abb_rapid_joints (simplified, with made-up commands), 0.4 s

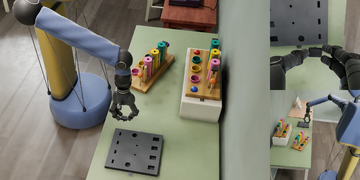R joints 90 73 -117 84 -63 2 -78, 658 -746 138, 1 -1 -100, -100 1 -1, 29, tips 0 -26 176, 15 26 178, -15 25 178. Torso joints 880. Base. Camera 998 -1731 1353, -20 68 -70, 96 28 1
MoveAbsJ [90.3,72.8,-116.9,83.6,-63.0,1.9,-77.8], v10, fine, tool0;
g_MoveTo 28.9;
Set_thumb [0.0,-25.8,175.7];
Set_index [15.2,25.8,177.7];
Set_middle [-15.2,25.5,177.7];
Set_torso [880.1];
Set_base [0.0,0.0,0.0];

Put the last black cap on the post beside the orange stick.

MoveAbsJ [92.5,71.8,-115.7,94.4,-66.3,-1.6,-63.1], v300, fine, tool0;
g_MoveTo 14.0;
Set_thumb [0.0,-19.0,173.8];
Set_index [15.2,20.3,176.4];
Set_middle [-15.2,20.0,176.4];
Set_torso [879.2];
Set_base [-0.1,0.0,0.0];
